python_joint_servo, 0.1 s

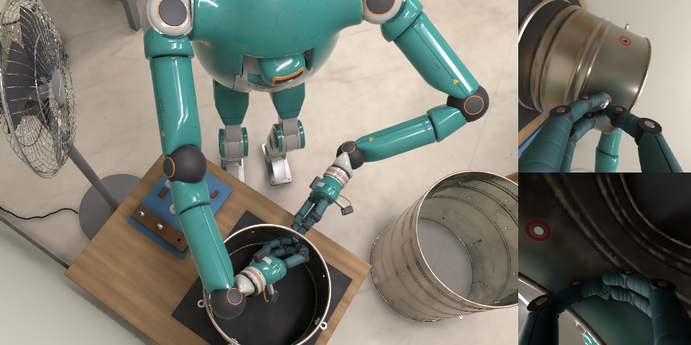R joints 86 20 -21 29 99 -107 121, 553 -6 128, -49 75 -43, -36 -63 -69, 5, tips 0 -12 130, 12 5 129, -12 16 131. L joints 71 56 -83 118 -53 -44 -45, 525 4 140, 73 -68 0, 22 24 95, 0, tips 0 4 143, 12 -7 147, -12 -1 144. Torso joints 420. Base. Camera 782 -178 1253, -35 9 -93, 15 99 4
right.servo_j([1.510, 0.345, -0.371, 0.502, 1.724, -1.860, 2.110])
right.gripper.move(0.005)
right.move_thumb(0.000, -0.012, 0.130)
right.move_index(0.012, 0.005, 0.129)
right.move_middle(-0.012, 0.016, 0.131)
left.servo_j([1.238, 0.982, -1.442, 2.058, -0.928, -0.763, -0.781])
left.gripper.move(0.000)
left.move_thumb(0.000, 0.004, 0.143)
left.move_index(0.012, -0.007, 0.147)
left.move_middle(-0.012, -0.001, 0.144)
torso.move(0.420)
base.move(0.000, 0.000, 0.000)

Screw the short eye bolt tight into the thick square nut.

right.servo_j([1.497, 0.348, -0.370, 0.530, 1.726, -1.857, 2.125])
right.gripper.move(0.000)
right.move_thumb(0.000, -0.007, 0.127)
right.move_index(0.012, 0.006, 0.129)
right.move_middle(-0.012, 0.008, 0.127)
left.servo_j([1.327, 0.981, -1.551, 2.057, -0.936, -0.830, -1.183])
left.move_thumb(0.000, -0.017, 0.130)
left.move_index(0.012, 0.015, 0.135)
left.move_middle(-0.012, 0.012, 0.136)
